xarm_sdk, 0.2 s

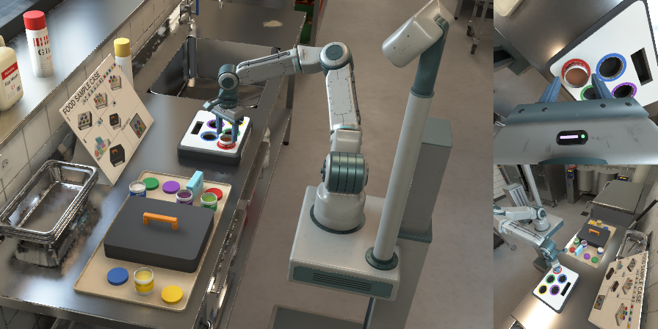R 480 -301 91, 1 0 -100, 87 -49 1, 61. Base. Camera 71 1386 1217, 16 -80 -58, -97 -22 4
arm.set_servo_cartesian([479.9, -301.2, 91.3, 179.7, -0.2, 60.7])
arm.set_gripper_position(470)
base.move(0.0, 0.0, 0.0)

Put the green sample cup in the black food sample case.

arm.set_servo_cartesian([476.2, -263.3, 109.2, 179.6, -0.1, 60.6])
base.move(-0.1, 0.0, 0.0)
